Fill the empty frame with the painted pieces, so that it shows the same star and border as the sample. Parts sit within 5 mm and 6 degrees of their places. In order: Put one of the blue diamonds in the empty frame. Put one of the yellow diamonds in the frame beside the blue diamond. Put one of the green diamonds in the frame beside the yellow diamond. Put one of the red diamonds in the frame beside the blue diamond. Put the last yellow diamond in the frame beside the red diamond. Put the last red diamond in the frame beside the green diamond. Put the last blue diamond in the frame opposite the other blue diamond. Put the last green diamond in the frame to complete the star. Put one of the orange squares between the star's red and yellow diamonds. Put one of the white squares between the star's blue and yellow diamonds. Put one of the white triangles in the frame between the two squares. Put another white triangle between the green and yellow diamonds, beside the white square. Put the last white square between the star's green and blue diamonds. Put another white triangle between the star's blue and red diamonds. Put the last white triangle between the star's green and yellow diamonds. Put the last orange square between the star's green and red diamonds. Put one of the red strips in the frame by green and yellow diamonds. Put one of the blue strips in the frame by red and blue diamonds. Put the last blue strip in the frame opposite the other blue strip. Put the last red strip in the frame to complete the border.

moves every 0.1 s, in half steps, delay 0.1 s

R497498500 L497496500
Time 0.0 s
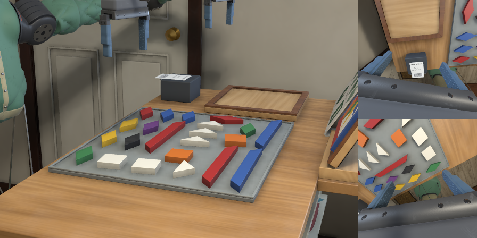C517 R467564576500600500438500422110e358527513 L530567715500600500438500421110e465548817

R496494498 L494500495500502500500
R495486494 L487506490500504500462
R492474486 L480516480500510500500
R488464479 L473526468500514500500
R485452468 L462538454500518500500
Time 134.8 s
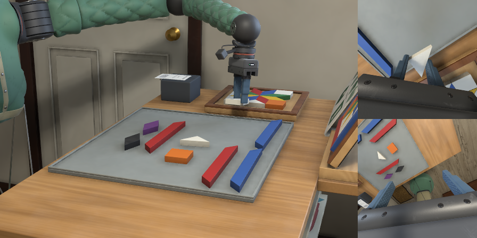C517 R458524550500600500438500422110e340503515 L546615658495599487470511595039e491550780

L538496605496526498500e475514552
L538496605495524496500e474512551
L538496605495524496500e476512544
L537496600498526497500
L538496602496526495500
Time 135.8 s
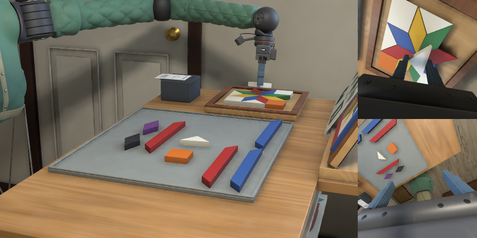C517 R458524550500600500438500422110e340503514 L568616714493598481518520596039e474558808

L523506563495520496500e497502502
L513510540498516497500e504496495
L506508521500510497500
L501504507
L498498501
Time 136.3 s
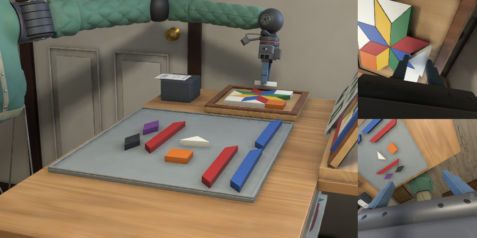C517 R458524550500600500438500422110e340503514 L573619726492598479532522592039e472559810

L497496500
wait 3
L496494498
L495494496
hold
hold
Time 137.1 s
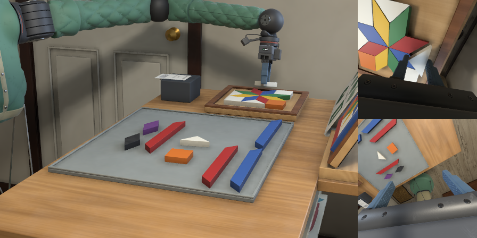C517 R458524550500600500438500422110e340503514 L573619726492598480532522592039e472559810

hold
L499506498
L499516498
L499520498
L498516497
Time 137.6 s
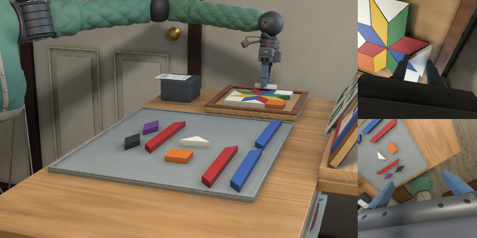C517 R458524550500600500438500422110e340503514 L573622726492598480532522592039e473559810

L496510495
L495504496
L495502496
L496500498499500498510
L497498500499500498509
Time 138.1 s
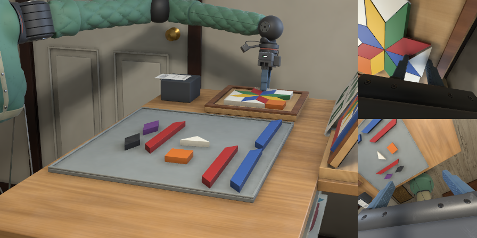C517 R458524550500600500438500422110e340503514 L572625725493598479532522592039e473560809

hold
hold
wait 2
L497486500
L496476495
L487466480
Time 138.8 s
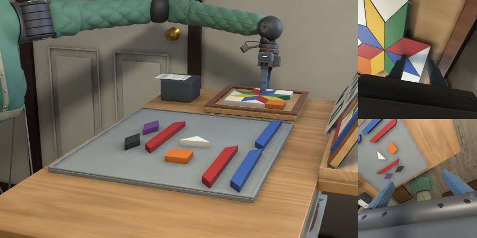C517 R458524550500600500438500422110e340503514 L573623725493598479532522592048e472560810

L477464460
L465470436503500500500
L456480417504498499511
L452488408504496499500e527486464
L449494405504496499500e531484458
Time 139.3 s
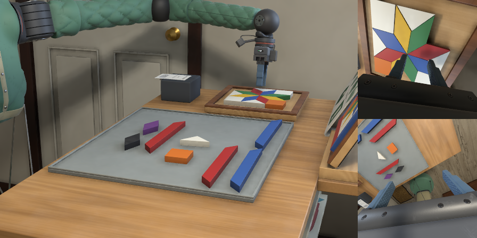C517 R458524550500600500438500422110e340503514 L565617709493598481531520593048e476558806

L451494407504498499500
L448498406504498499500
L448496404504498499500
L451496407504498499500e537484441
L448496404504496499500e540482434
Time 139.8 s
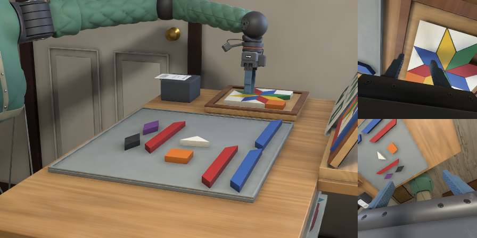C517 R458524550500600500438500422110e340503514 L552617684495599486528515595059e483554795

L449494405504496499500e539486432
L449496405504498499500e539486427
L448496404504498499500e538484422
L448496404503496498500e537486418
L449496405503498498500e535486417
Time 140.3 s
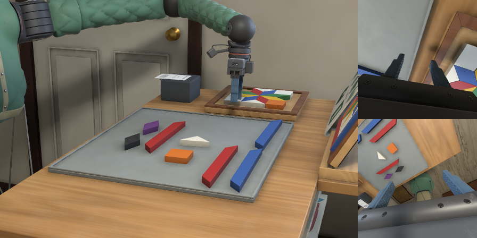C517 R458524550500600500438500422110e340503515 L539617658496599490526511596059e492550778

L449496405504498499500
L451496407504496499500
L449498405504496499500
L447496402503498498500e527484398
L451496407503498498500
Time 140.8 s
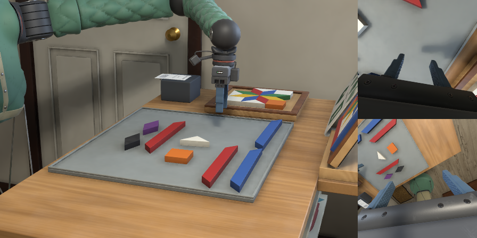C517 R458524550500600500438500422110e340502515 L526617632498600494523507597059e499546756

L448494404504498499500
L449498405504496499500e517492388
L453498410503496498500
L458502426503498498500
L467504445504498499500
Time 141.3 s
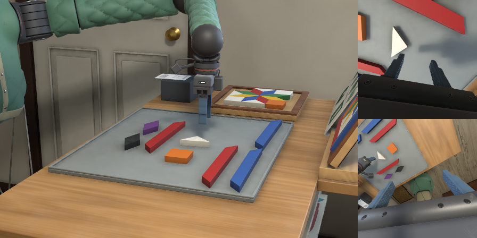C517 R458524550500600500438500422110e340503515 L515618609499600497521503598059e503542736

L478506462
L486508478502500499500
L493506491
hold
hold
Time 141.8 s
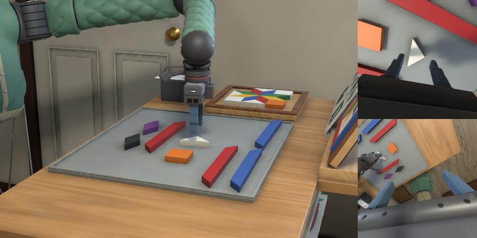C517 R458524550500600500438500422110e340502515 L510620600500600500520500598059e503543725

hold
hold
hold
L498496501
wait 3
L496510501e502508486
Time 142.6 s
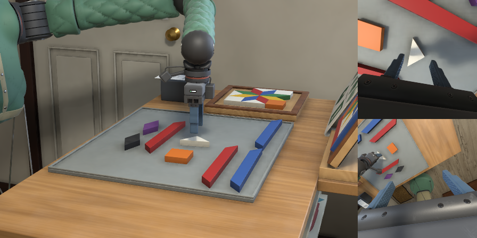C517 R458524550500600500438500422110e340502515 L510620600500600500520500598059e503543725

L496522501e502512483
L497528500e502516480
L497526500
L498520501
L498514501
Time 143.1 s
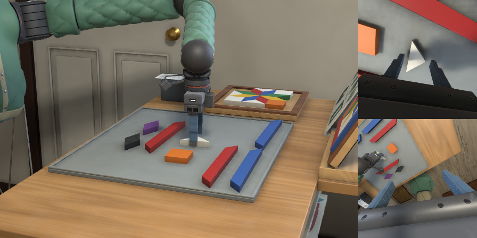C517 R458524550500600500438500422110e340502515 L510627600500600500520500598059e504545725

L497506500
hold
L497498500
L497498500500500500472
hold
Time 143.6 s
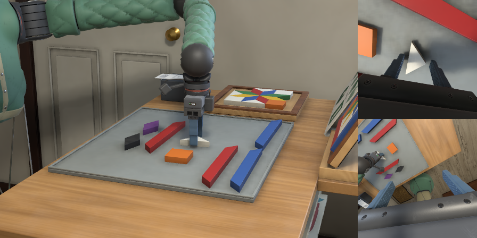C517 R458524550500600500438500422110e340502515 L510628600500600500520500598059e504546724

hold
hold
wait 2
L498486501
L498474501500498500500
L503458508500494500500
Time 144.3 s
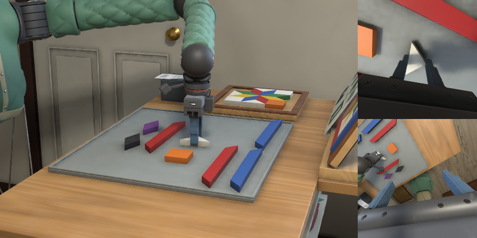C517 R458524550500600500438500422110e340502515 L510627600500600500520500598039e504545725

L511448517500490500500
L529448541501484502500e497484525
L546458563502476503500e496490544
L558472579502470506500e496502554
L562488583502468506500e496510554
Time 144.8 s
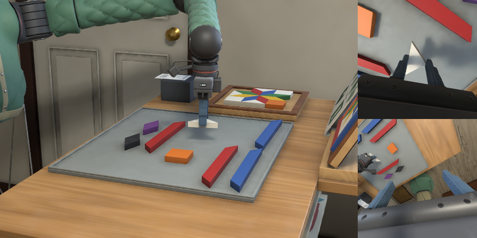C517 R457524550500600500438500422110e340502515 L518616611498600500504500600039e502542737

L563494585504466505500e495512552
L563496588505466504500e494512548
L561496582505468504500e493512543
L562496583505466504500e493514541
L562496583505466504500e495512532
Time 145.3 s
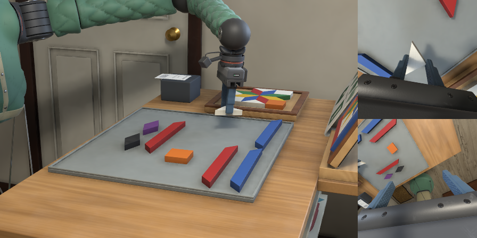C517 R458524550500600500438500422110e340502515 L536615634492600502473496596039e500544754

L563496585505466504500e493508531
L563496585505466504500
L562496583507468502500
L562496583507468502500e495510519
L563496585507466502500e497506512
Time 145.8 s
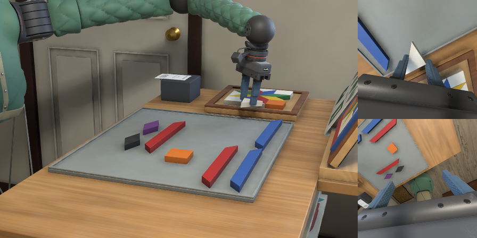C517 R458524550500600500438500422110e340502515 L553615657488599504445490583039e496546766

L562494583507466502500e497506510
L563494588507466502500e499506506
L562496583507468502500
L563496585507466502500
L560498580508466501500
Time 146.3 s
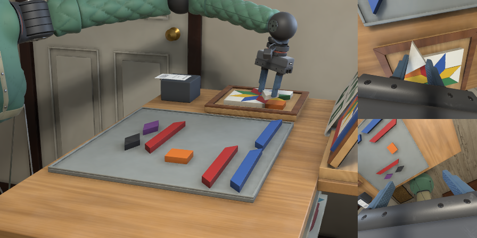C517 R458524550500600500438500422110e340502514 L571615680483598505423484561039e494547772

L560500580508466501500e508504481
L547502564508472501500
L536504550508474501500
L522510531506480501500
L511510517503488500500
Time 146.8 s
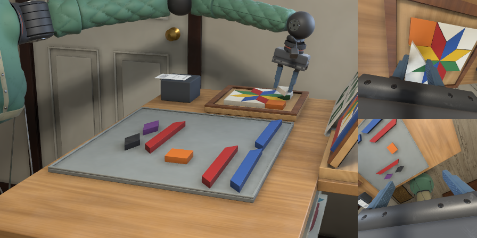C517 R458524550500600500438500422110e340503515 L585617698479598507409478536039e495548771

L502504509503494500500
hold
hold
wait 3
L496494498
hold
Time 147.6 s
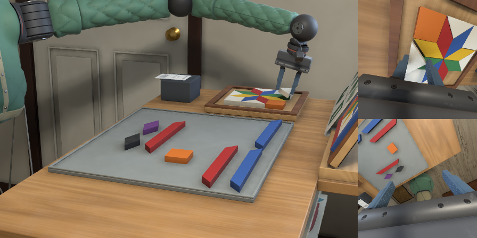C517 R458524550500600500438500422110e340503515 L585619699479597507408478532039e495549771

hold
L497496500
hold
L497498500
L497506500
L497516500
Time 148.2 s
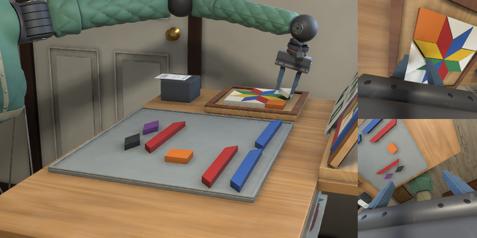C517 R458524550500600500438500422110e340503515 L585619699479597507408478532039e495549771

L496518501
L496516501
L494510502499500498500
L491504502
L493500501
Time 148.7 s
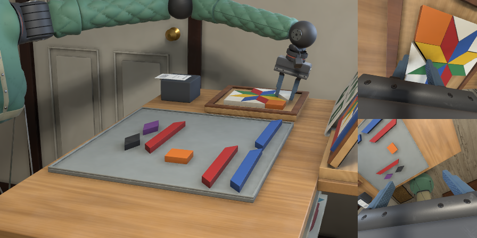C517 R458524550500600500438500422110e340503515 L585624699479598507408478532039e495551772

L494500499500500500510
L497498500500500500508
hold
hold
hold
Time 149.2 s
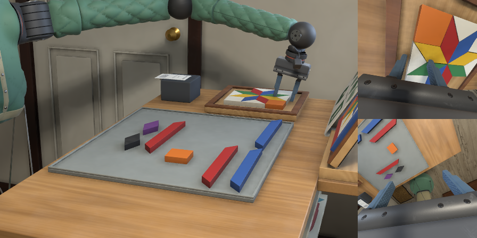C517 R458524550500600500438500422110e340503515 L585625699479598507408478532047e495551772

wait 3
L496486501
L495476496e508494478
L484466482e508490478
L471464462e507488477
L456472440500500497500e507494477
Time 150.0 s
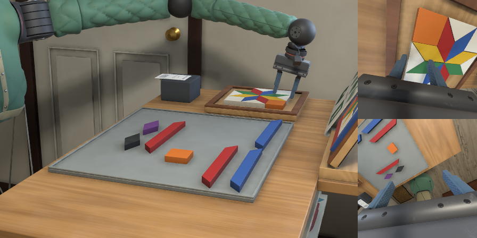C517 R458524550500600500438500422110e340502514 L583620697479598506408478532047e494548772

L446480423499500496529e511494471
L440488413499500496500e513494465
L437494409498498497500e513496462
L436496411498498497500e515498458
L437496412499498496500e514496456
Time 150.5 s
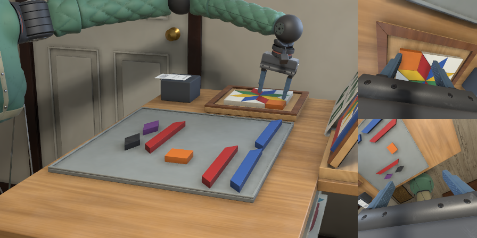C517 R458524550500600500438500422110e340503514 L568617675483598506407482531076e496546768

L436496408499500496500e516498449
L436496411498500497500e517496447
L435496409498500497500e517496441
L436496411498498497500e516496439
L436496411499498496500e517498434
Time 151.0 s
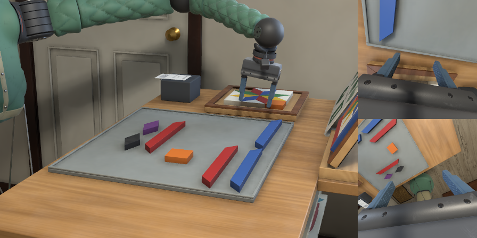C517 R458524550500600500438500422110e340503515 L552617651487599505406486531076e499543758

L437494409498498494500e516496432
L437496409e515496428
L436496411498500497500e514496426
L437496412498500497500e512500425
L437496409496500495500e510496419
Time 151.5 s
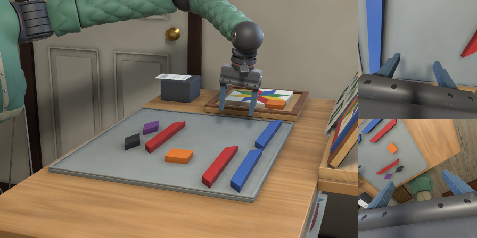C517 R458524550500600500438500422110e340502515 L537617629490599503405489530076e501541746

L437496409498498494500e508494415
L437494412499498496500e507498414
L436496411498500497500e506502409
L437498409498500497500e502500408
L439496411499500496500e499502407
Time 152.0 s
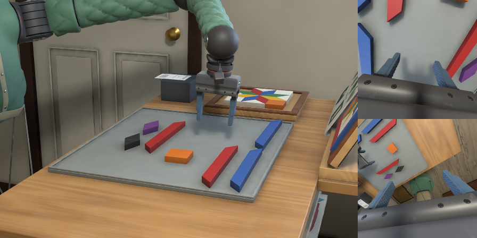C517 R458524550500600500438500422110e340502515 L519617602494600502405494530076e502537722

L439496411498498494500e496504404
L438498414e493502406
L439500418498500497500e490504406
L449502431499500496500e489508415
L460506445499500496500e490510432
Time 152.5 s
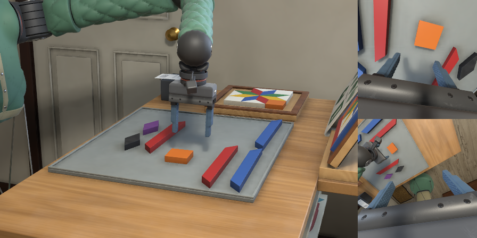C517 R457524550500600500438500422110e340502515 L504618579498600501404498529076e501536701

L475508464
L485508481499500498500
L492504493
hold
hold
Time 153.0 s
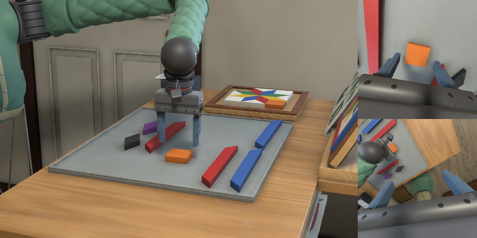C517 R457524550500600500438500422110e340502515 L499620571500600500404500529076e500536695

hold
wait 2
L501498502
L501498504
hold
hold
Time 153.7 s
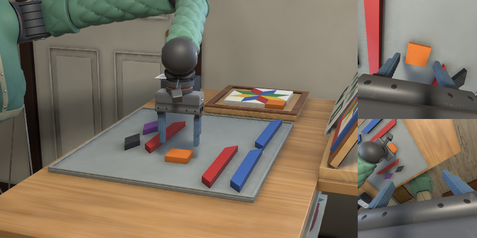C517 R457524549500600500438500422110e340502515 L499620572500600500404500529076e500536696

hold
L498510501
L498522501
L498528501
L497526500
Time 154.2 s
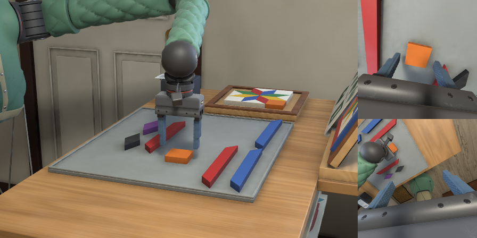C517 R457524550500600500438500422110e340502515 L499623572500600500404500529076e500538696

L497522500
L498512501
L498504501
L498500501
hold
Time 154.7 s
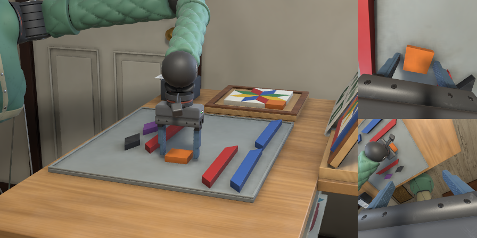C517 R457524550500600500438500422110e340502515 L499628572500600500404500529076e500541695

L498498501500500500472
hold
L498496501
hold
hold
hold
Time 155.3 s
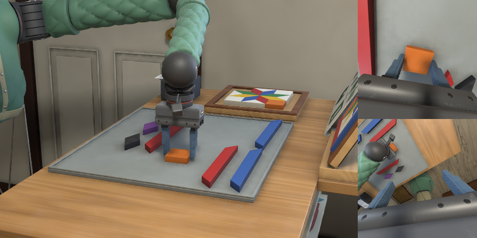C517 R457524550500600500438500422110e340502515 L499628572500600500404500529056e500541695

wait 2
L498486501e497502487
L500474503e497494492
L503456510499500498500e498488501
L506446524e501486517
L516450553e506490544
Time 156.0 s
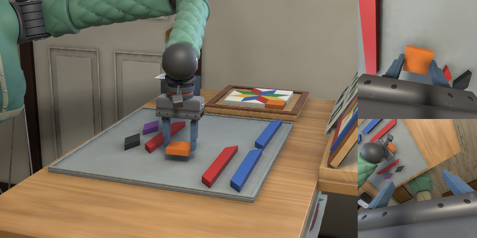C517 R457524549500600500438500422110e340502515 L500621574501600500404501529056e500536698

L525460582499500498500e508492569
L534476600e509498587
L537488606500500497500e507506588
L536496609e505512592
L535496604500502497500e501514590
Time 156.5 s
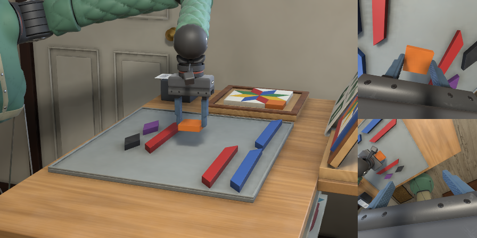C517 R457524550500600500438500422110e340502515 L509615600502600499404503529056e502534725

L535496604e497512588
L535496604500500497500e494516591
L534496605500500497500e491520590
L534498605500502497500e486516587
L535496604500502497500e484518583
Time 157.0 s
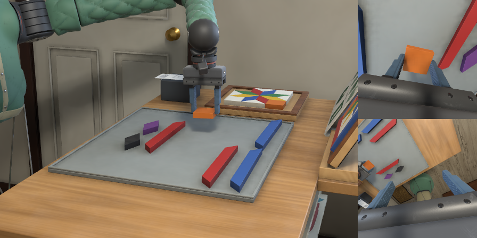C517 R458524550500600500438500422110e340502515 L519615628505600498405505530056e499537753

L535496604500500497500e481524586
L535496607500500497500e476522587
L534498603500502497500e474524581
L535496604500502497500e472524578
L534496603500500497500e469524575
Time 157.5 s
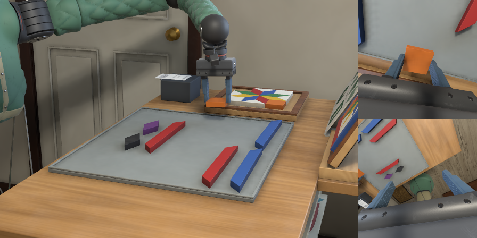C517 R458524550500600500438500422110e340502515 L529615657507600497405508531056e490543779

L534496605499500496500e465526575
L535496607e464530571
L535496604500500497500e465528563
L535496604500500497500e461526563
L534496605500502497500e461530558
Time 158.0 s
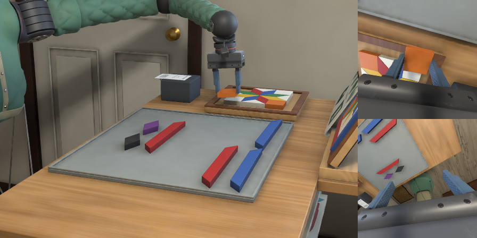C517 R458524550500600500438500422110e340503514 L539616685510599496406510531056e478551801

L535496607500502497500e459528557
L535496604499500496500
L537496606
L534498603500500497500
L533500598500502497500
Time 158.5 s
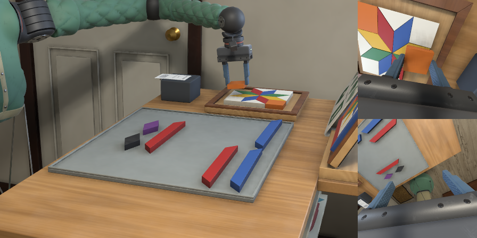C517 R457524550500600500438500422110e340503514 L549616714512599495406513532056e465560818

L527502583
L519504564500500497500
L511510540500500497500
L507510522500500497500
L502504509
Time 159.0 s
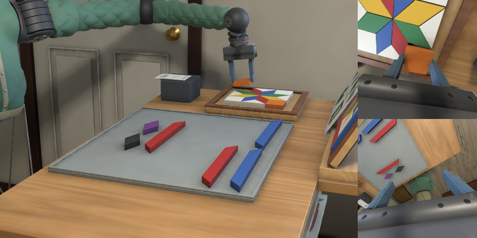C517 R458524550500600500438500422110e340503514 L554618729514599495407515533056e459564824

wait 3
L497496500
hold
L496496498
hold
hold
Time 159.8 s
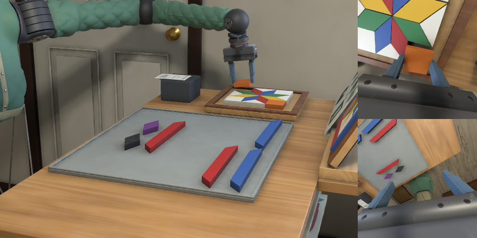C517 R458524550500600500438500422110e340503514 L554619730514599495407515533056e458564824

hold
L496506498
L496516498
L499518498
L499514498
L499510498
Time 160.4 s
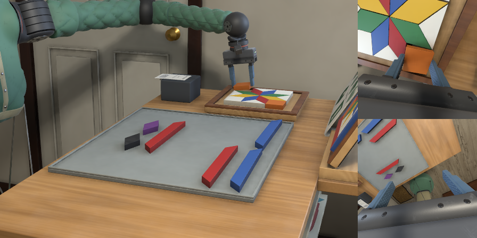C517 R458524550500600500438500422110e340503514 L554622729514599495407515533056e459564824

L499506496
L499502496
L498500497500500500510
L497498500500500500508
hold
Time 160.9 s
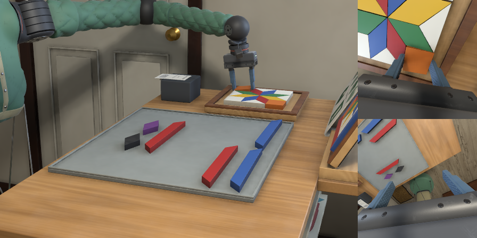C517 R458524550500600500438500422110e340503514 L554625728514599495407515532064e459564823

hold
hold
hold
hold
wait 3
L497486500
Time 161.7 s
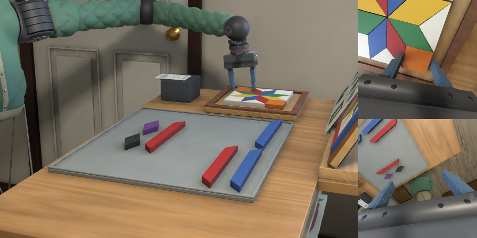C517 R458524550500600500438500422110e340503514 L554625728514599495407515533064e459564823

L495474496
L487466480
L475464461
L461472437501500502500
L449480418500502503481
